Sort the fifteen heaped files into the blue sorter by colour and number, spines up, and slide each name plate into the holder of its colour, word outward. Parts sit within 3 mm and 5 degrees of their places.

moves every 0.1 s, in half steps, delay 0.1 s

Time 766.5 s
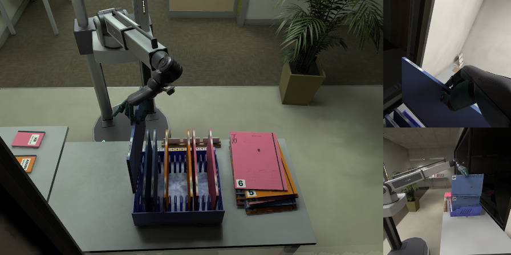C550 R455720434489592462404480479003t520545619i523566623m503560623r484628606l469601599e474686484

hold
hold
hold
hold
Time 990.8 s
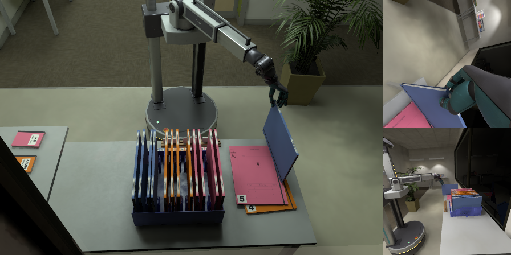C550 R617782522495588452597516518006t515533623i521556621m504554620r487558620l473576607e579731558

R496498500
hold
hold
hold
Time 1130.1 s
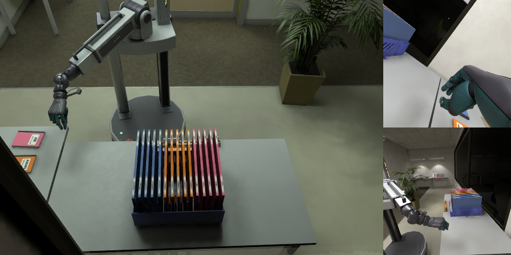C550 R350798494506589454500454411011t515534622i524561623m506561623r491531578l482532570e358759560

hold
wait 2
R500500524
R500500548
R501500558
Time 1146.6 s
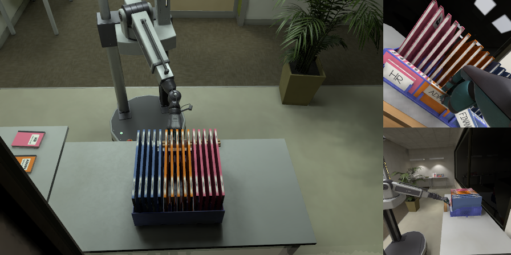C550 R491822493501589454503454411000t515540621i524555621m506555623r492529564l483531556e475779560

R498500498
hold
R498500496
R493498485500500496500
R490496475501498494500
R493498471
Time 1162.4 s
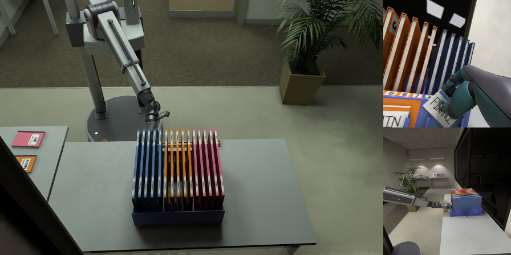C550 R461824484525566429463439430020t515529621i523561622m506567622r491531577l482532569e443796556

Rr500499496
hold
hold
Rl501500500
Rr500500498
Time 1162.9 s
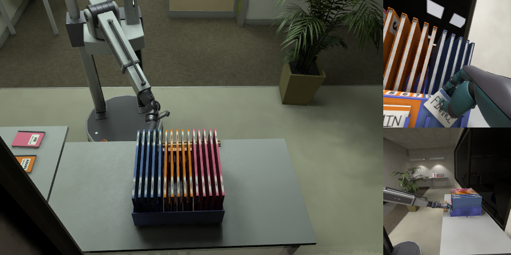C550 R461824484525566429463439430017t515530622i523559622m506566622r491530574l482531566e443796556

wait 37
R498502496
R498502498
R500504500502498500500
R500504500504496498500t501507498i500498500m500498500
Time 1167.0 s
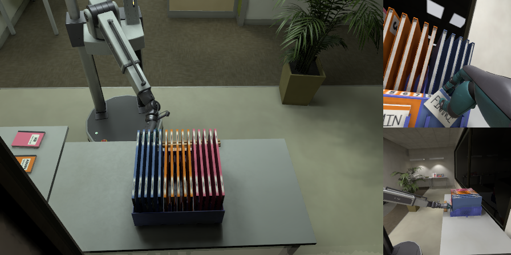C550 R461824485526566430464439429015t515532621i523559622m506566622r491530574l482531566e443796557

R500502498508494497500
R498500496512490495500
R498500496514488495500t501506499i500497499m500499500
R497500494514488497500m500499500
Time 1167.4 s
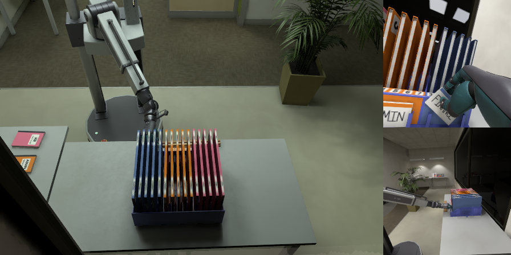C550 R462825485532571437467446423011t515535621i523558622m506564622r491530574l482531566e440793555

R497498494514490497500m500498500r500500498l501500500
R496498496510490497500r500500497l501500499
R498500496506494497500i500499500m499500500r500500498l501500500
R498500496
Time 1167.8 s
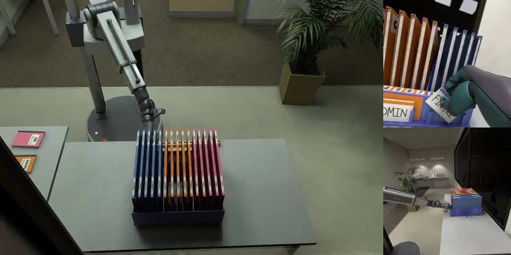C550 R462825485537574445471453417009t515535621i523557621m506562622r492530573l483531565e436790554

R498500498502498500500
hold
Rt501507498i500497499m501498500
Rt501508498i500496499r500500497l501500500
Rt501509497m500497499r500499496l501500498
Rt501510497i499495499m500497499l501500497
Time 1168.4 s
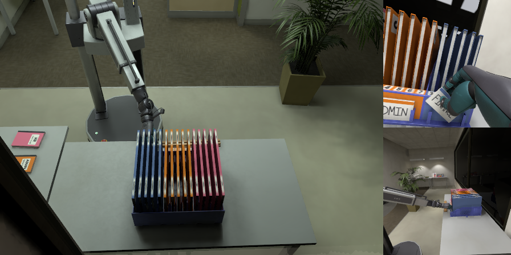C550 R461825485538575446472453416008t515536621i524557622m506561622r492530572l483531564e436789553

Rt501512496i498494498m500496499r500499496l501500497
R500502498r500499496l501500497
R500502500502500500500i499494498r500499496l501500497
Rt502511496r500500496l500500497
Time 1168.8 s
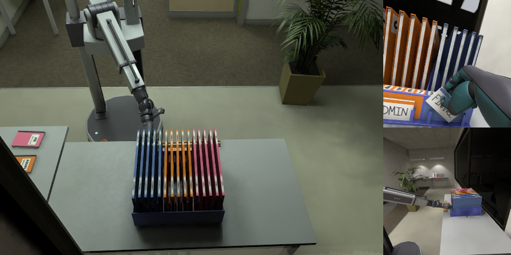C550 R462825485538575446472454416005t515537621i523557622m506558621r492529568l483531560e436789554

R500500498502500500500r500500496
Rt502510496
Rr500500497l501500499
hold
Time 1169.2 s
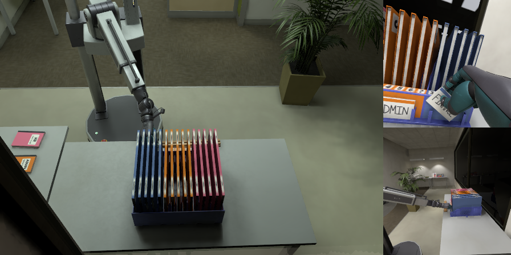C550 R462825485538576447472455415004t515538621i524557622m506558621r492528564l483531557e436789553

hold
hold
R498486500
R498472502
R498466502
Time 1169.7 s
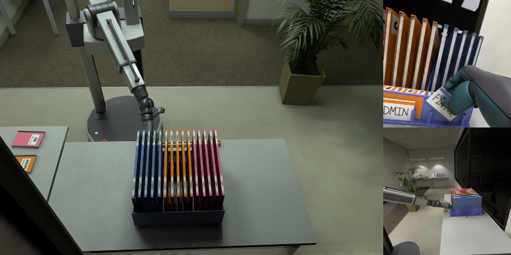C550 R462822485538576447472455415004t515538621i524556621m506558621r492528564l483531556e436786554

R500466502
R500470502500498504500
R502474502501498508500
R502484504503498516500
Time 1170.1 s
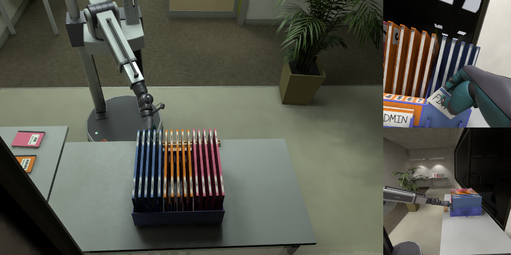C550 R462816486536577448474454415003t515539620i524556621m506557621r492528564l483531556e436780555

R503494506502498522500
R503500506502496524500
R503500506502496522500t502507498
R503502506502496522500
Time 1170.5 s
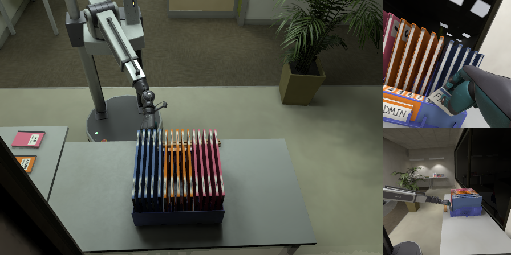C550 R462815488524583450484452414001t516540620i523555621m506557621r492528564l483531556e439777556

R503502506502498524500
R503502506504498524500
R503502506504496524500
R503502506504496524500
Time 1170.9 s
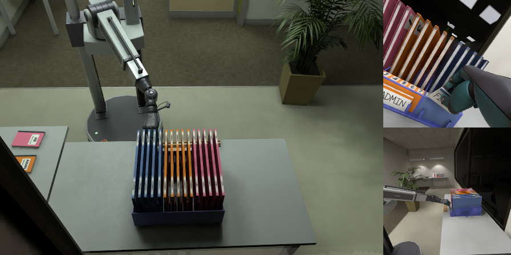C550 R463816490510587452494452412001t516540620i523555621m506558621r492528564l483531556e443776557

R503500506502496524500
R503500506502498524500
R503506506502498522500
R502522504503498516500
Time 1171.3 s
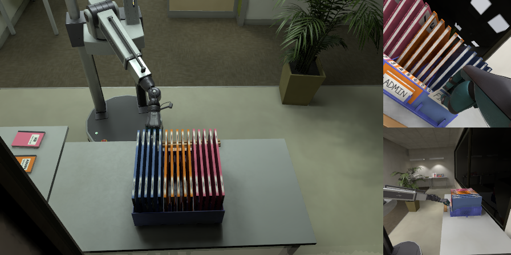C550 R463816492495588453504454411001t516540621i523555621m506558621r492528564l483531556e447775557

R500536502503498510500
R500526500
hold
hold
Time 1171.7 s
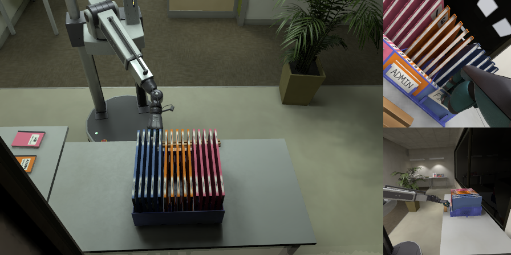C550 R464821492492589455507455411001t516540621i523555621m506558621r492528564l483531556e448779557

R498500498t501506497m500498499
hold
hold
hold
R498502498494504499500
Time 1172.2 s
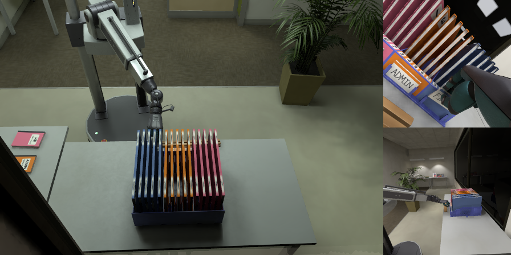C550 R464821492492589455507455411001t515540620i523555621m506558621r492528564l483531556e448779557

R498504498490506499500
R498504500488508499500
R498502500488508499500
R498502498488508499500
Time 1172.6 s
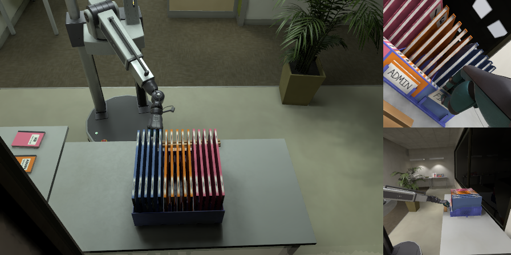C550 R463822492490585449503449414001t515540620i523555621m506558621r492528564l483531556e450782559

R498504498488508499500
R498504498488508499500
R498504496488508499500
R499504490492506499500
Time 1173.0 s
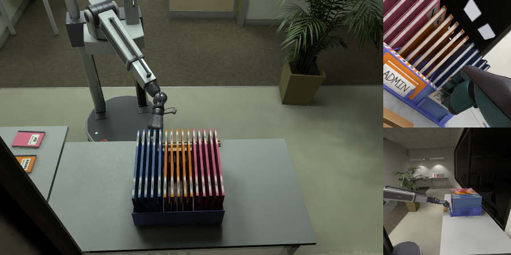C550 R463822492487581442498442419001t515540620i523555621m506558621r492528564l483531556e452787560

R499506484496504500500
R498506478i499497499
R498504476
R500502482
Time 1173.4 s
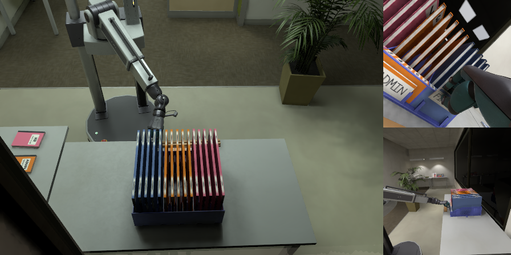C550 R463823488486579440496439421001t515540620i523555621m506558621r492528564l483531556e454789557

Ri499495499
hold
Rt502507498
hold
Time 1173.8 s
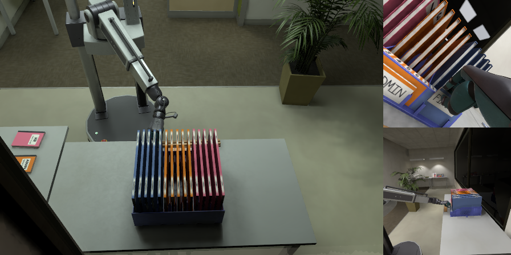C550 R463823487486579440496439421003t515539620i523556621m506558621r492528564l483531556e454789556

hold
R494502497498500496500
R492502497499500494500
R494504497
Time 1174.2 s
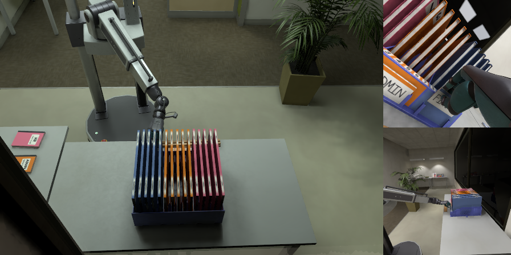C550 R463824487487579440495439421003t515539620i523556621m506558621r492528564l483531556e453789556

R498504498500500498500
R498508496
R498512496
R498512496
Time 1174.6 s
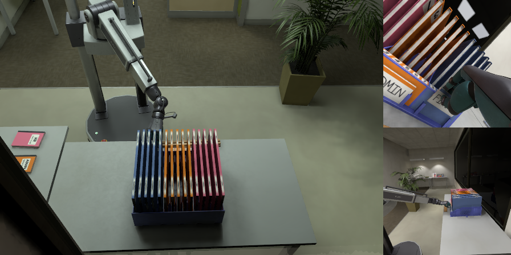C550 R463825487488579440494439421003t515539620i523556621m506558621r492528564l483531556e453790556

R498512496
hold
hold
hold
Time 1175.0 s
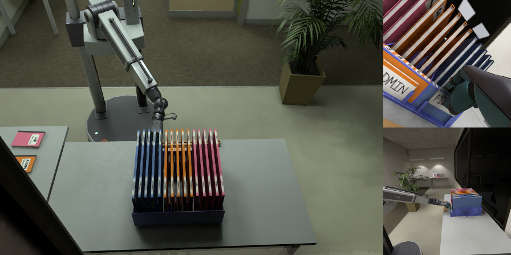C550 R463826487488579440494439421003t514539620i523556621m506558621r492528564l483531556e453791556

R500500496
R500498496
R502498496
Rt504508497m499497498
R500502498
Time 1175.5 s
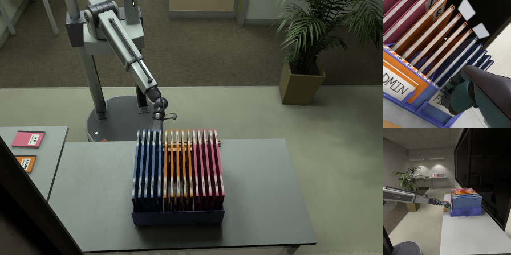C550 R463826487488579440494439421003t514539620i523556621m506558621r492528564l483531556e453791556

R500504498
hold
hold
hold
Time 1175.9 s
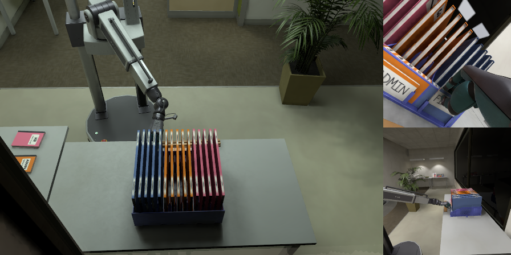C550 R463826487488579440494439421003t514539620i523556621m506558620r492528564l483531556e453791556

hold
R498498496
R498496496500500496500
R496494498501500492500
R496492498499500492500
R496492498499500492500
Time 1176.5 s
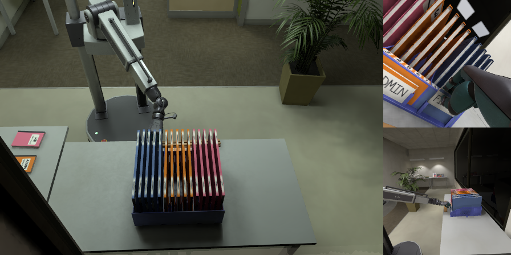C550 R463825487491580440491440421003t515539620i523555621m506557620r492528564l483531556e452790556

hold
hold
hold
R498504498
R498506498
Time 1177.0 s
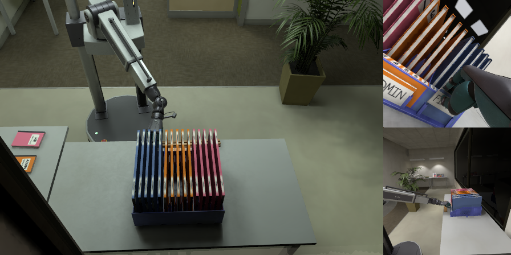C550 R463825487493580440490440421003t515539620i523555621m506557620r492528564l483531556e452790556

R498506496
R498508496
hold
R498506498
